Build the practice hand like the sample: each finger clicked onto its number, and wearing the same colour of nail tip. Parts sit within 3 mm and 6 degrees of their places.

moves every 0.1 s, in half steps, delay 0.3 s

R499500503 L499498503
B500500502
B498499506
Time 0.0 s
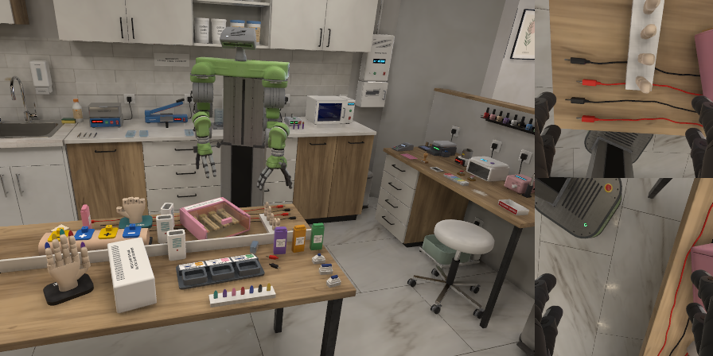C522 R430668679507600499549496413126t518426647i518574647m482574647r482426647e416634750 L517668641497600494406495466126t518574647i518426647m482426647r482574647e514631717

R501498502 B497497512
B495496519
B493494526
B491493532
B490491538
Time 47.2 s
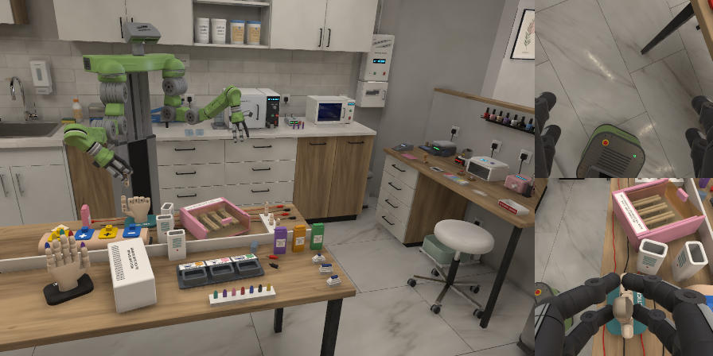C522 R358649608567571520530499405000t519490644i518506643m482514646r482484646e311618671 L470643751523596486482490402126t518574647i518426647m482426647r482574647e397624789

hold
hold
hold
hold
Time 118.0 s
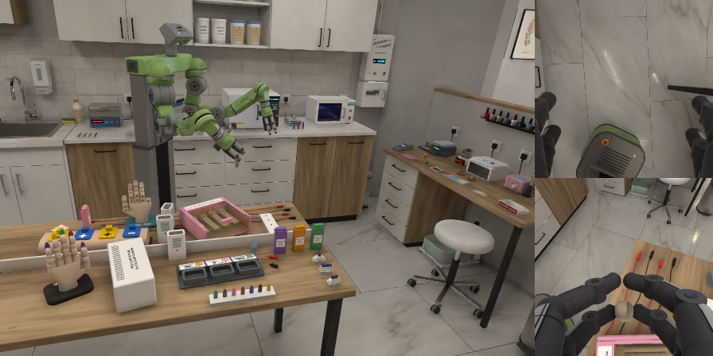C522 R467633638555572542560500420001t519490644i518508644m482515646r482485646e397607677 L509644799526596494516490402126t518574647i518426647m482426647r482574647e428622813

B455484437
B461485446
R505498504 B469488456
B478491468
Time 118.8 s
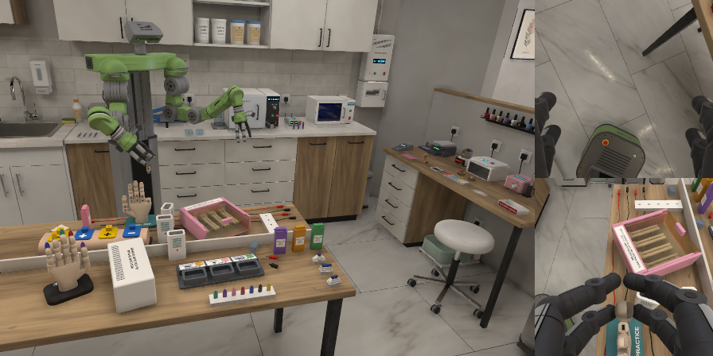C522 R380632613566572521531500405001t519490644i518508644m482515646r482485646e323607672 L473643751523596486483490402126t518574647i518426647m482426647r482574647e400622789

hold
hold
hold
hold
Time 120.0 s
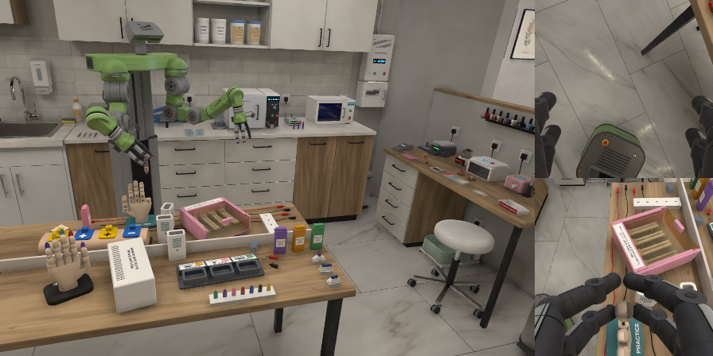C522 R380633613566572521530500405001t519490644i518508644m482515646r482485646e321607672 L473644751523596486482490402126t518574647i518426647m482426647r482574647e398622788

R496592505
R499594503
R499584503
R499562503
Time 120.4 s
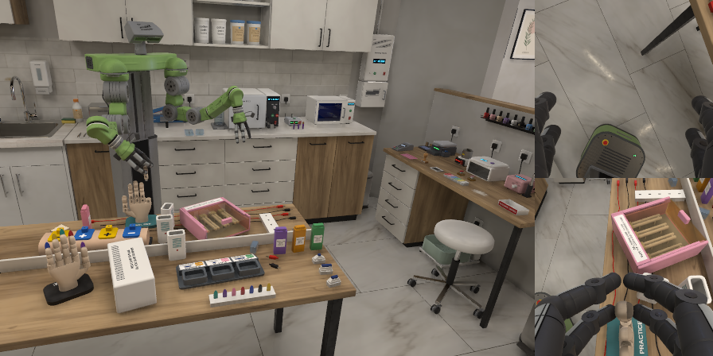C522 R378644614566572521530500405001t519490644i518508644m482515646r482485646e320612674 L473644751523596486482490402126t518574647i518426647m482426647r482574647e398622788

R497540504
R497518504
hold
hold
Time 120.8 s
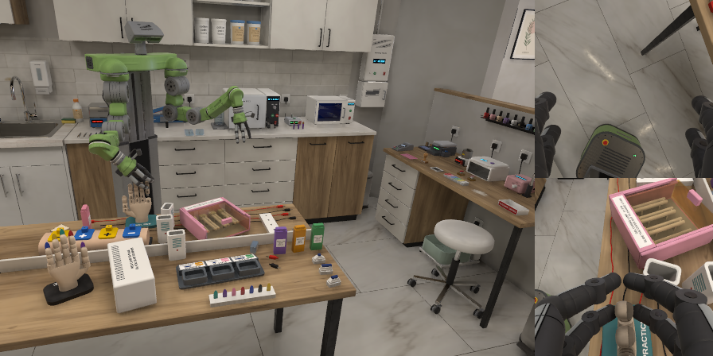C522 R378660614566572521530501405001t519490644i518508644m482515646r482485646e319621675 L473644751523596486482490402126t518574647i518426647m482426647r482574647e398622788

hold
R503500501
R503502501
R503506501
R501506502
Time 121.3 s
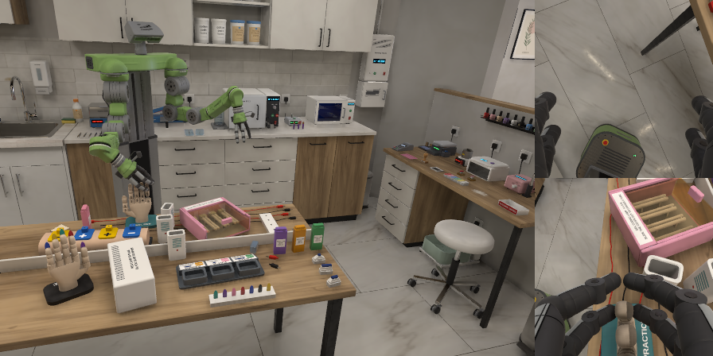C522 R378662614566572521530500405001t519490644i518508644m482515646r482485646e319623676 L473644751523596486482490402126t518574647i518426647m482426647r482574647e398622788

R499506503
R499504503
hold
R499500503
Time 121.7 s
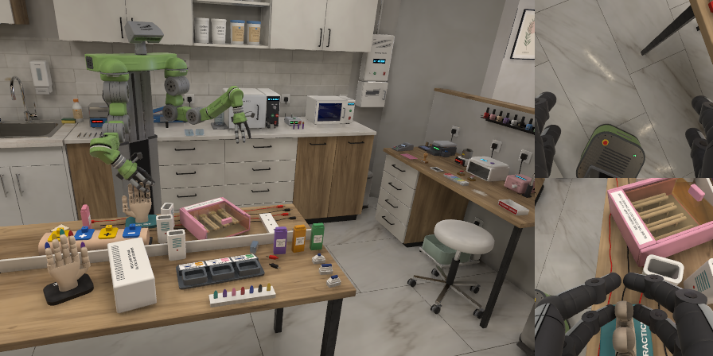C522 R379663614566572521530500405001t519490644i518508644m482515646r482485646e320623675 L473644751523596486482490402126t518574647i518426647m482426647r482574647e398622788

hold
hold
R499502503
R499506503
Rt500497501i500503501m500495498r500505498
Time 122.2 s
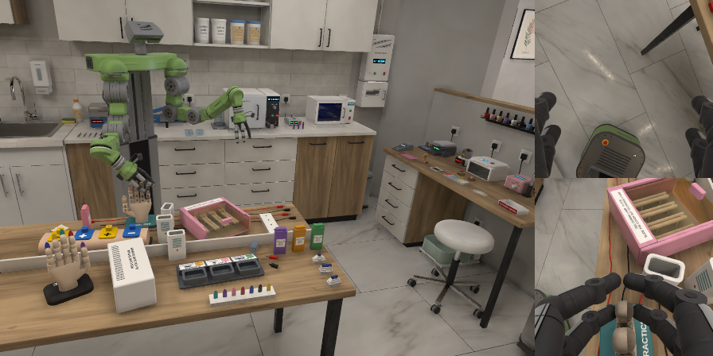C522 R379664614566572521530500405001t519490644i518508644m482515646r482485646e320624676 L473644751523596486482490402126t518574647i518426647m482426647r482574647e398622788

Rt500491502i500510502m500502500r500498500
Rt500488502i500514502m500507500r500493500
Ri500512502m500507500r500493500
hold
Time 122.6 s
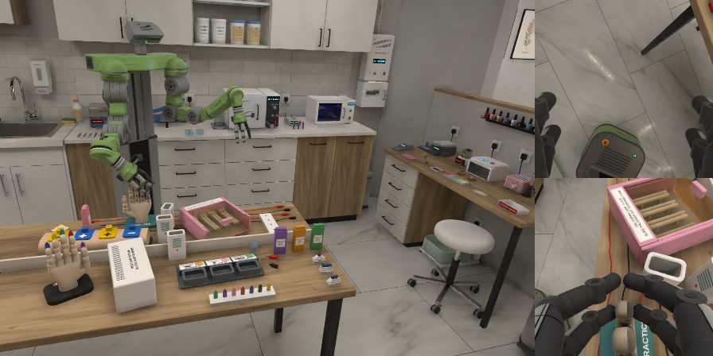C522 R379665614566572521530500405002t519490644i518508644m482515646r482485646e320624676 L473644751523596486482490402126t518574647i518426647m482426647r482574647e398622788

hold
hold
hold
hold
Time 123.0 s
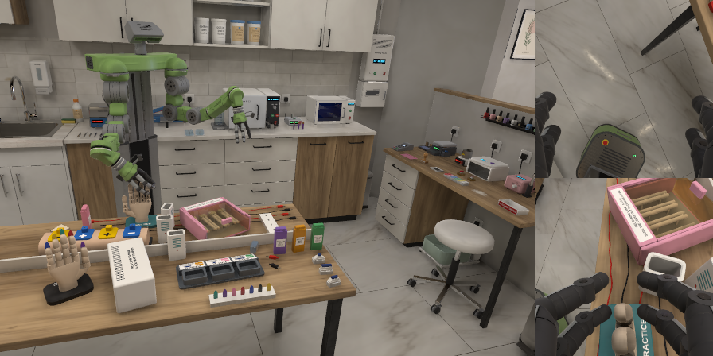C522 R379665614566572521530500405028t519478646i518521646m482522646r482478646e320624676 L473644751523596486482490402126t518574647i518426647m482426647r482574647e398622788

hold
R497462504
R498432505t500502500i500498500m500498500r500502500
R497442504t500504500i500496500m500496500r500504500
R500476504t500504500i500496500r500504500
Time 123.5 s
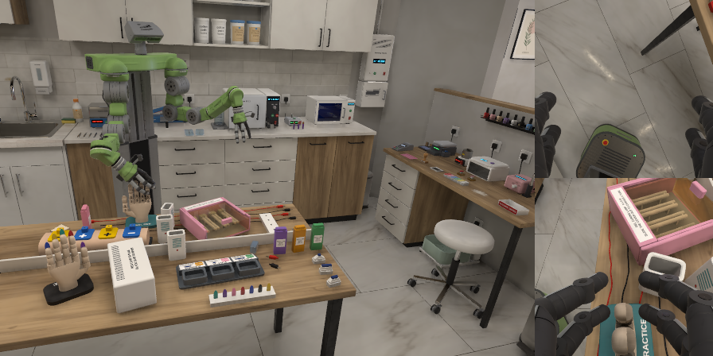C522 R379665614566572521530500405029t519478646i518522646m482523646r482477646e320624676 L473644751523596486482490402126t518574647i518426647m482426647r482574647e398622788

Rt500504500i500496500m500496500r500504500
Rt500504500i500496500m500496500r500504500
R498500501t500504500i500496500m500496500r500504500
Rt500504500i500496500m500496500r500504500
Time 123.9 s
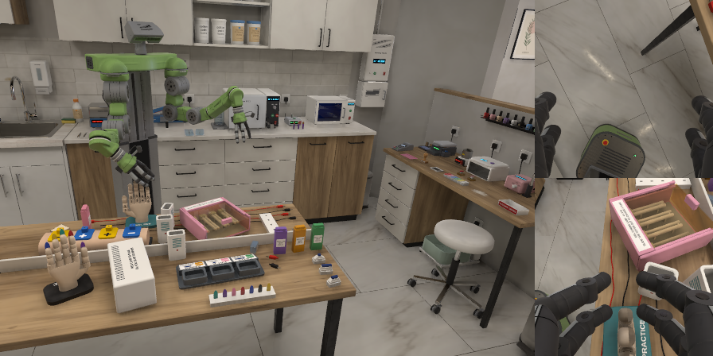C522 R379656614566572521530500405022t519481646i518519646m482520646r482480646e320620676 L473644751523596486482490402126t518574647i518426647m482426647r482574647e398622788

Rt500504500i500496500m500496500r500504500
Rt500504500i500496500m500496500r500504500
Rt500504500i500496500m500496500r500504500
Rt500504500i500495500m500496500r500504500
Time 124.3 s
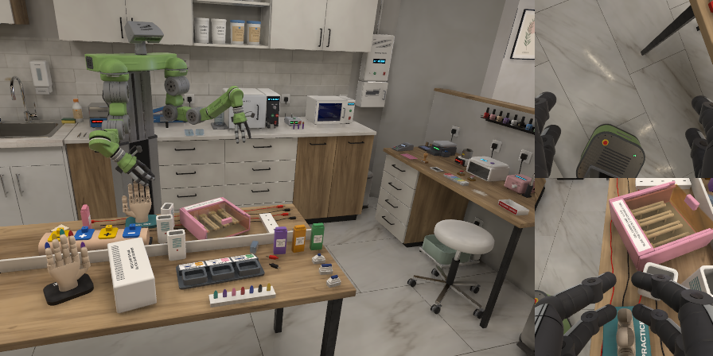C522 R379656614566572521530500405013t519486646i518515646m482515646r482485646e320619675 L473644751523596486482490402126t518574647i518426647m482426647r482574647e398622788

Rt500504500i500495500m500496500r500504500
Rt500504500i500495500m500496500r500504500
Rt500503500i500495500m500496500r500505500
R499500503i500496500m500496500
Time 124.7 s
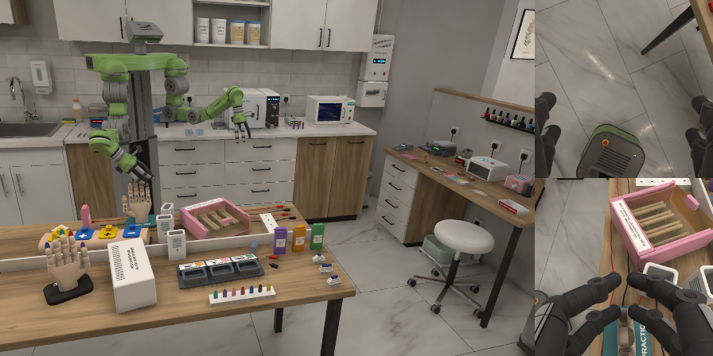C522 R379656614566572521530500405003t519491646i518510646m482511646r482490646e320619675 L473644751523596486482490402126t518574647i518426647m482426647r482574647e398622788

R499508503t500503498i500494497m500496498r500504498
R499516503t500505498i500493497m500494498r500505498
R499522503
R499522503m500495498r500505498
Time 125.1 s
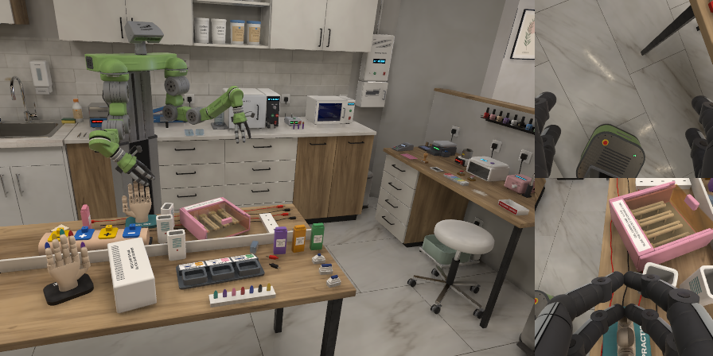C522 R379656614566572521530500405000t519494647i518507648m482507647r482493647e320619675 L473644751523596486482490402126t518574647i518426647m482426647r482574647e398622788

R497524504
R497530504
hold
R498528501t500504498i500494497
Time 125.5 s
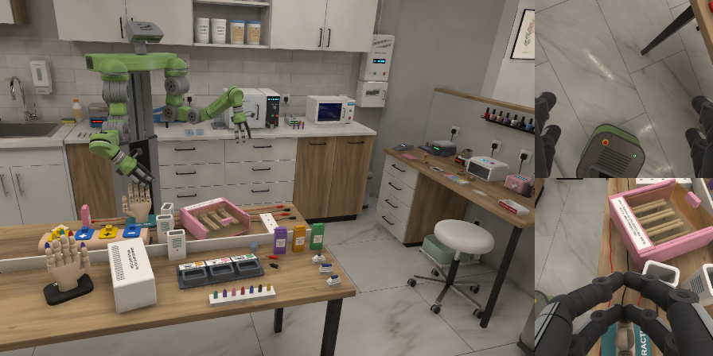C522 R379659614566572521530500405000t519494647i518506647m482506646r482493647e320621676 L473644751523596486482490402126t518574647i518426647m482426647r482574647e398622788

R498528501503500501500
Rm500497500
Rt500503498r500506498
Ri500495498
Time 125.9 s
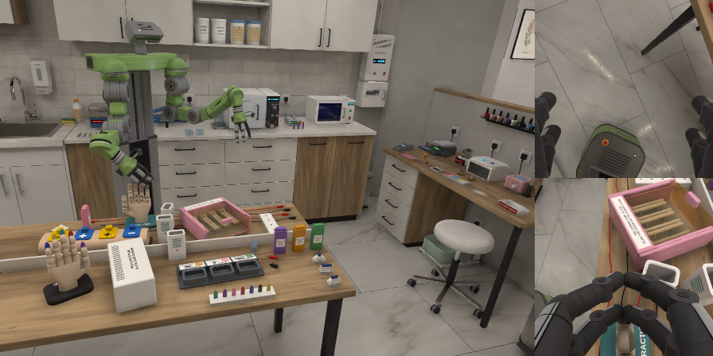C522 R379659614567572520530499405000t519494647i518506647m482505645r482493646e320621675 L473644752523596485482489402126t518574647i518426647m482426647r482574647e399623788

R497522504
R497498504e500502500
R499472503t500503499m500498500r500505498e501492497
R506450499t500500499i500499499m500501500r500501499
R518442495500498500500t500494500i500506500m500507501r500494501
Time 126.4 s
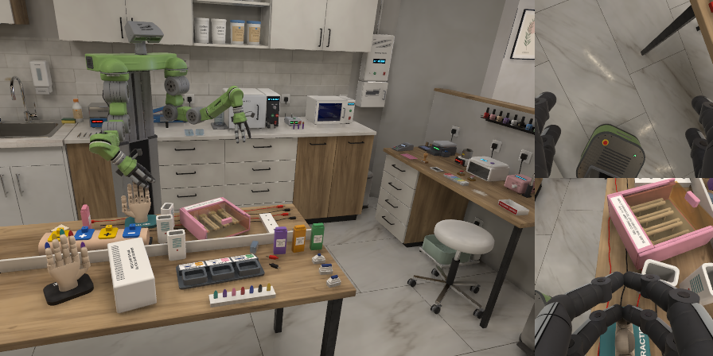C522 R379659614567572520530498405000t519494646i518506647m482505645r482493646e320622676 L473644751523596485482489402126t518574647i518426647m482426647r482574647e399623788

R552468487500492504500t500490500i500510500m500510501r500490501
R588500477500488509500
R605524470500488512500
R598532471499490510500t500499500
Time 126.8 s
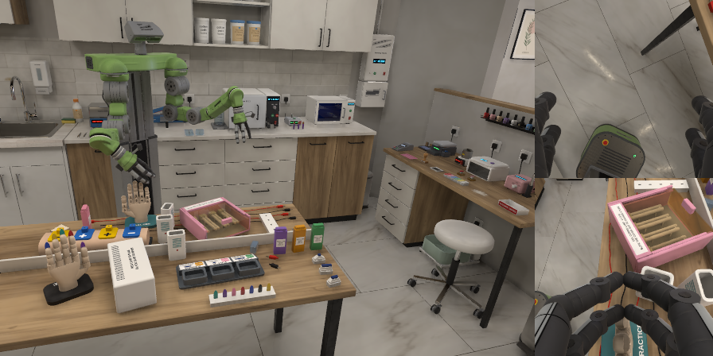C522 R381652613566572521530500405000t519492646i518507646m482508646r482492646e321618674 L473644750523596486482490402126t518574647i518426647m482426647r482574647e398622788

R575528479498494505500
R551518488497496504500
R523508496t500501501i500499500m500499500r500501500
hold
